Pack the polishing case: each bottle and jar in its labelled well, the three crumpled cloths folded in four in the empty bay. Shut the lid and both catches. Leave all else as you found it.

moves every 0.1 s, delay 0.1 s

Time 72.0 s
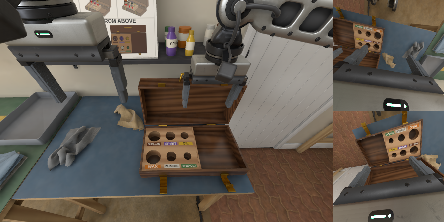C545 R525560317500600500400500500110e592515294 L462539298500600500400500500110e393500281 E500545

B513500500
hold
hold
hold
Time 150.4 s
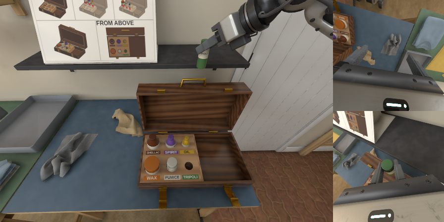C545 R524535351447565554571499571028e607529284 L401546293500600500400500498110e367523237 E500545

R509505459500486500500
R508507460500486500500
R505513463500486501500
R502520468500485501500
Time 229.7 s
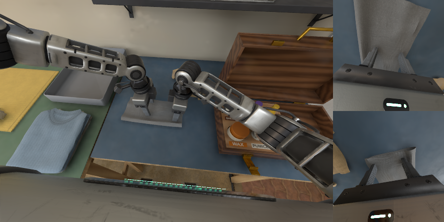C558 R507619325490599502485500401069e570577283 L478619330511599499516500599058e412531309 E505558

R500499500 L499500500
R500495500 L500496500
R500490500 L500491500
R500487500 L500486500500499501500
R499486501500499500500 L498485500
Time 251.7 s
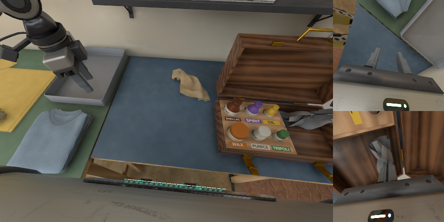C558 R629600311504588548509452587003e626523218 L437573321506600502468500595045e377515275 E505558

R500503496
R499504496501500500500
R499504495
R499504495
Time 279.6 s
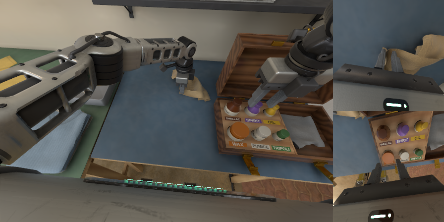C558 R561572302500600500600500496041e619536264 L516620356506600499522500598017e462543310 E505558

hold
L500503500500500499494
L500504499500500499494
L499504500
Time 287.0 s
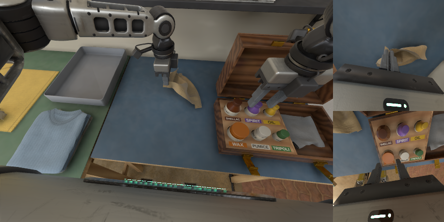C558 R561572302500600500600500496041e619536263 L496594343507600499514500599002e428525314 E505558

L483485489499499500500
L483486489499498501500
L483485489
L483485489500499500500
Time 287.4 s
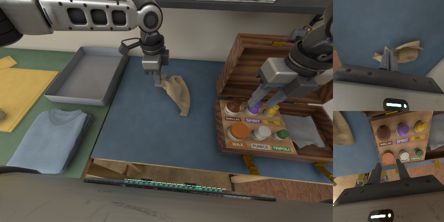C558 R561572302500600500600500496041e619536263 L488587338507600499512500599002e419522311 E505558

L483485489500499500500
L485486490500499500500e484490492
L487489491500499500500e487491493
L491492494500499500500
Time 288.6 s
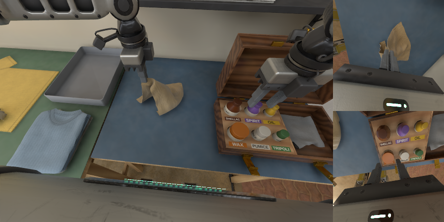C558 R561573302500600500600500496041e619536263 L478578331507600499510500600002e407516306 E505558

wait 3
L501498501
L503495501
L505492502
L506489503
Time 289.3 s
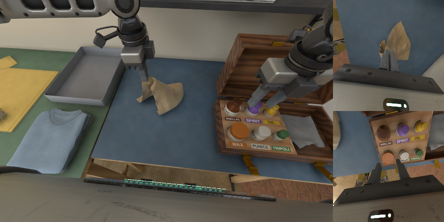C558 R561573302500600500600500496041e619536263 L479577332507600499510500600002e408516306 E505558

L508486504
L510484504
L510483505499499500500
L510483505
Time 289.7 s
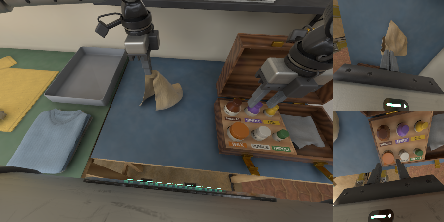C558 R561573302500600500600500496041e619536263 L483571333507600499510500600002e411514307 E505558

L510484504500500500500
L509484504
L506488503
L503494502
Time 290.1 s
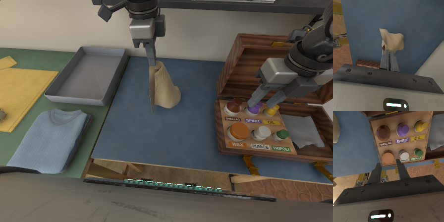C558 R561573302500600500600500496041e619536263 L486564335507600499509500600002e416511309 E505558

L499501500
L495506498
L491511497e491503497
L489513497e489502496
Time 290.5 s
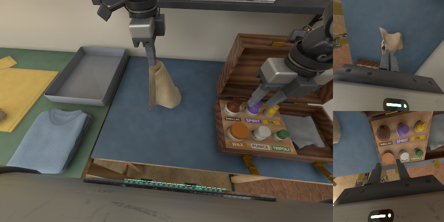C558 R561573302500600500600500496041e619536263 L485565335507600499509500600002e416511309 E505558

L488513496
L489513496
L488513497
L487512497
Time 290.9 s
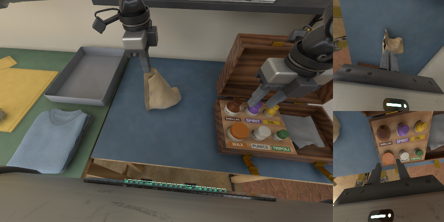C558 R561573302500600500600500496041e619536263 L481570333507600499509500600002e411512307 E505558

L487512496
L487511497
L487511497
L487512497
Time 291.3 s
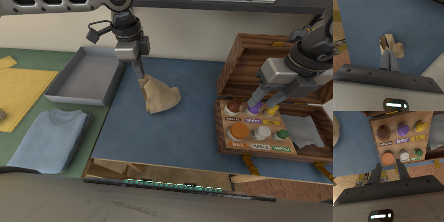C558 R561573302500600500600500496041e619536263 L475575332507600499509500600002e406515305 E505558

L487512497
L487512496
L487512496
L487512497
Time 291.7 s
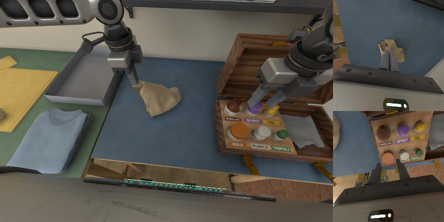C558 R561573302500600500600500496041e619536263 L469581330507600499509500600002e401518302 E505558

L488512497
L488511497
L488512497
L487513497
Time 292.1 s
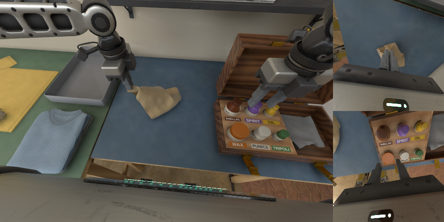C558 R561573302500600500600500496041e619536263 L464586329507600499509500600002e396521299 E505558

L488513497
L488512496
L488512496e492502493
L488512497e492502493
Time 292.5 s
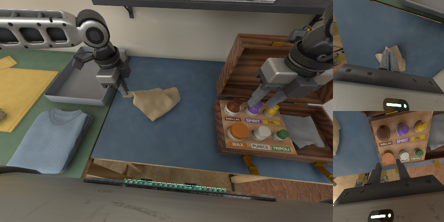C558 R561573302500600500600500496041e619536263 L458592327507600499509500600002e392523296 E505558

L488512497e493503493
L488513497
L488512497
L488513496
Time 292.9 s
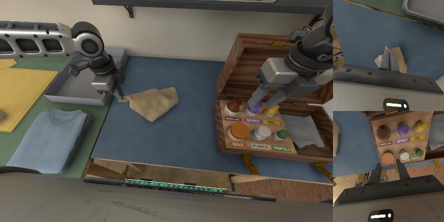C558 R561573302500600500600500496041e619536263 L453597326507600499509500600002e389524293 E505558

L489512497
L491509498
L494506498
L496504499
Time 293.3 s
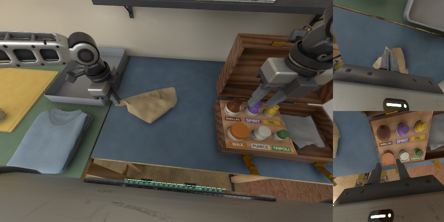C558 R561572302500600500600500496041e619536263 L449602325507600499509500600002e386526290 E505558

hold
hold
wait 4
L502497500
L504494501
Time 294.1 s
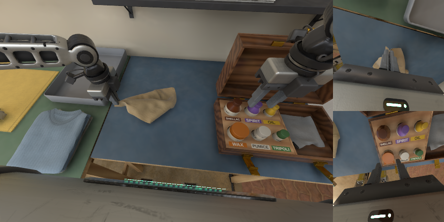C558 R561573302500600500600500496041e619536263 L448602325507600499509501600002e385527289 E505558

L508489502
L511483503
L514479504
L516477504
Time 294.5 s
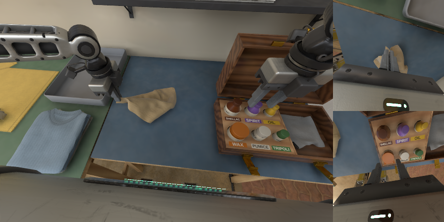C558 R561573302500600500600500496041e619536263 L452596326507600499509500600002e387525291 E505558

L517475504
L516475504
L516476504e511487509
L516476504e512486509
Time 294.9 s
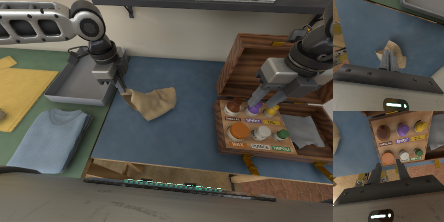C558 R561572302500600500600500496041e619536264 L459586328507600499509500600002e391522295 E505558

L517475504
L517475504
L516476504
L515477504
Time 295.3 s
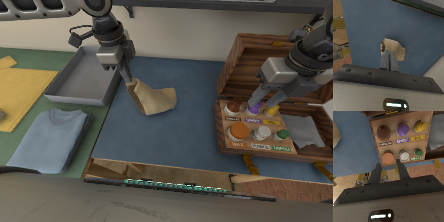C558 R561572302500600500600500496041e619536264 L466575329507600499509500600002e397516299 E505558

L515478503
L515478503
L514478502
L513478502e512487504
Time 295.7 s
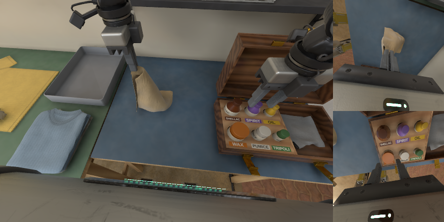C558 R561572302500600500600500496041e619536264 L473565331506600499509501600002e403512302 E505558

L513479502e512485503
L514479501e512487503
L514479502
L513479502
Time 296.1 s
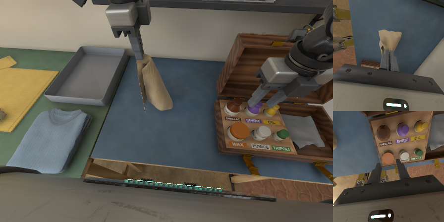C558 R561572302500600500600500496041e619536264 L479555331507600499509500600002e408506304 E505558

L512482501
L510484501
L507489501
L505493501
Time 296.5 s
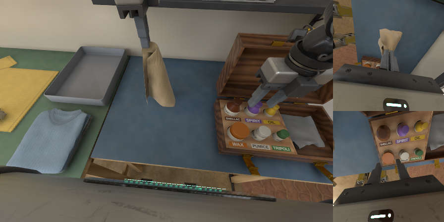C558 R561572302500600500600500496041e619536264 L484547332507600499509500600002e414502305 E505558

hold
hold
hold
hold
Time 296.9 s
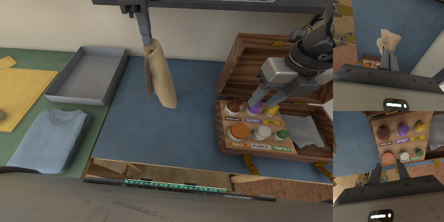C558 R561572302500600500600500496041e619536264 L484546332507600499509500600002e415501306 E505558

L500500500
hold
hold
hold
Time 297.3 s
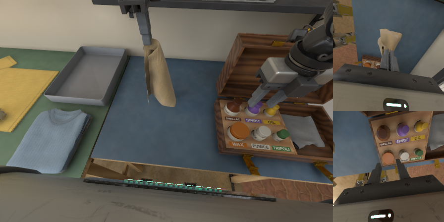C558 R561572302500600500600500496041e619536263 L484546332507600499509500600002e415501306 E505558

hold
hold
hold
hold
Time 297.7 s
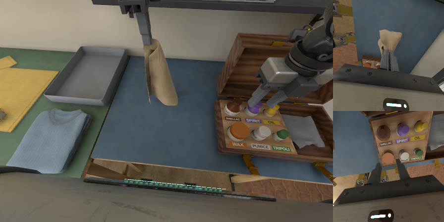C558 R561572302500600500600500496041e619536263 L484546332507600499509500600002e415501306 E505558

hold
hold
hold
hold
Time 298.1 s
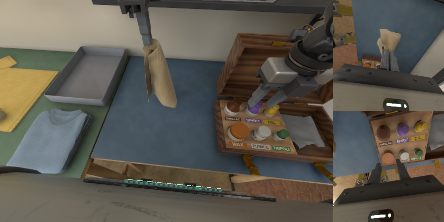C558 R561572302500600500600500496041e619536263 L484546332507600499509500600002e415501306 E505558

hold
hold
hold
hold
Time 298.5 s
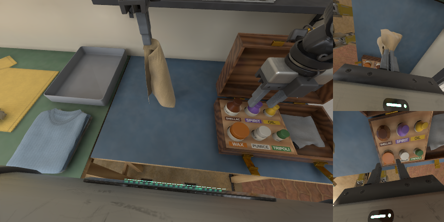C558 R561572302500600500600500496041e619536263 L484546332507600499509500600002e415501306 E505558

hold
hold
hold
hold
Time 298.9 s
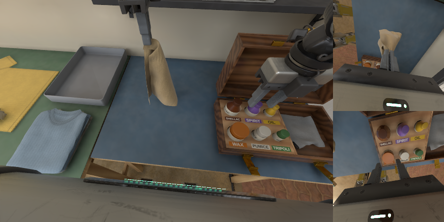C558 R561572302500600500600500496041e619536263 L484546332507600499509500600002e415501306 E505558

hold
hold
hold
hold
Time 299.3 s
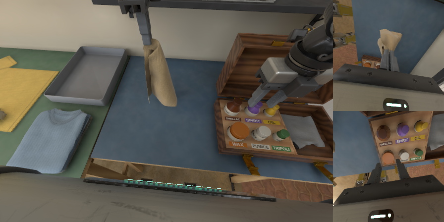C558 R561572302500600500600500496041e619536263 L484546332507600499509500600002e415501306 E505558

hold
hold
hold
hold
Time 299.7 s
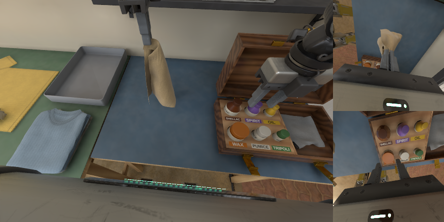C558 R561572302500600500600500496041e619536263 L484546332507600499509500600002e415501306 E505558

hold
hold
hold
hold
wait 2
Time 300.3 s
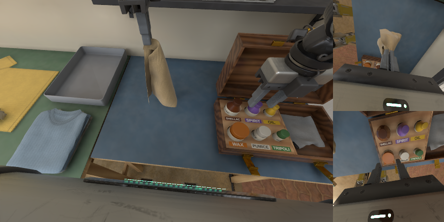C558 R561572302500600500600500496041e619536263 L484546332507600499509500600002e415501306 E505558

hold
hold
hold
hold
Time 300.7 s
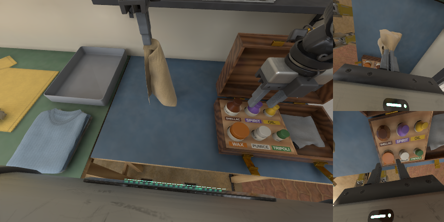C558 R561572302500600500600500496041e619536263 L484546332507600499509500600002e415501306 E505558

hold
R497500501501498501500 L499499500500498500500
R494500501503496501500 L498499500500497500500
R489501502504493501500 L496498500500495500500
R485501504506490502500 L494498500500492500500
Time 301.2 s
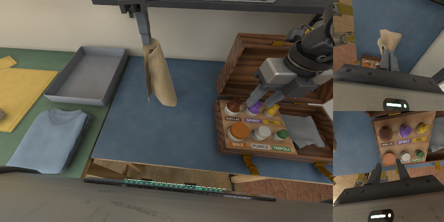C558 R559572303499600503600501501041e619536264 L484546332507600499506500600002e415501306 E505558

R481501505508487503500 L493497500500489500500
R478500505508485504500 L493497499500488500500
R477500505509484504500 L492496499500488501500
R476500505509484504500 L492496500500488501500
